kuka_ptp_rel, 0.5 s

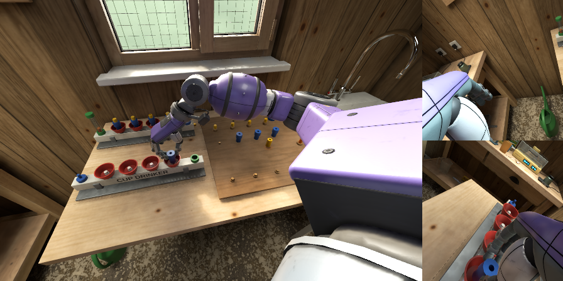R joints 78 61 -52 111 89 -65 -23, 470 -183 106, 0 0 -100, 44 90 0, 18, tips 16 27 124, 24 60 125, 6 60 125, -10 43 56. L joints 128 89 -63 121 91 -92 32, 399 361 341, 0 0 -100, -100 0 0, 96, tips 15 12 123, 21 -106 124, 4 -106 125, -13 -107 122. Torso joints 429. Base. Head -44 44. Camera 146 -57 475, 52 -50 -69, -69 -72 0

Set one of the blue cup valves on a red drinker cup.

R: PTP_REL {A1 0.24, A2 -0.01, A3 0.22, A4 -0.35, A5 0.37, A6 -0.37, A7 -0.30}
R: GRIP(2.7)
R: SET_thumb({thumb_x -1.5, thumb_y 0.5, thumb_z 0.1})
R: SET_index({index_x -0.4, index_y 1.9, index_z -0.4})
R: SET_middle({middle_x 0.0, middle_y 1.1, middle_z 0.5})
